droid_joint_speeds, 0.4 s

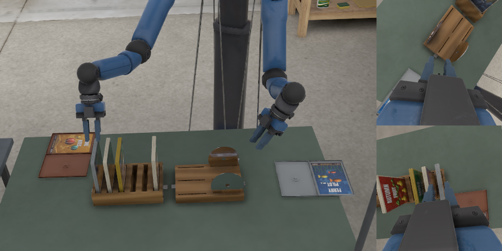R joints 6 48 63 13 -85 -28, 779 -244 252, 44 18 -88, 39 -92 1, 27. L joints 23 20 102 33 -109 -48, 567 293 206, 33 -43 -84, -66 -74 12, 28. Torso joints 703. Base. Camera 1827 528 1303, -73 -29 -63, -35 94 -2

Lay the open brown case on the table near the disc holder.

[0.01, 0.04, -0.10, 0.01, 0.04, -0.02, 0.71, -0.03, 0.01, -0.02, -0.02, 0.01, 0.01, 0.70, 0.000, 0.044, -0.046, 0.000]
